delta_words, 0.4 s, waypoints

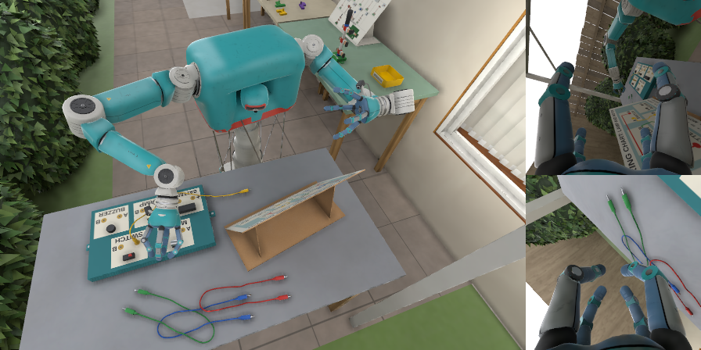R -260 713 255, -8 57 -82, 99 16 1, 33, tips 0 -24 123, 23 0 123, 0 23 123, -23 0 123. L 239 520 622, -97 7 -22, -17 42 89, 126, tips 0 73 123, 73 0 123, 0 -73 123, -73 0 123. Base. Camera 880, 2 80 60, 100 -3 0

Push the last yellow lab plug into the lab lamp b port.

R right 71 up 47 near 7 tipnear 15 ccw 28 tipright 7 close 1t500500500i500500500m500501500r499500501 L right 0 tipaway 0
